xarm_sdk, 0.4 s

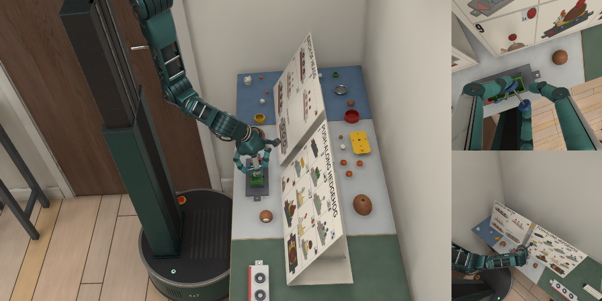R 338 -207 100, 11 -18 -98, -73 -68 4, 45, tips 0 -38 153, 11 6 153, -36 21 153. Base. Camera 433 -1315 1417, -11 67 -73, 99 3 -12
arm.set_servo_cartesian([337.6, -206.6, 100.1, 177.5, -11.8, -46.4])
arm.set_gripper_position(259)
arm.move_thumb(0.0, -37.8, 153.3)
arm.move_index(11.2, 6.5, 152.6)
arm.move_middle(-36.1, 20.8, 153.4)
base.move(0.0, 0.0, 0.0)

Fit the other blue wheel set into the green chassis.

arm.set_servo_cartesian([333.2, -202.7, 62.3, 176.9, -5.3, -60.3])
arm.set_gripper_position(171)
arm.move_thumb(0.0, -33.1, 152.4)
arm.move_index(10.5, 5.9, 152.5)
arm.move_middle(-29.4, 18.0, 152.3)
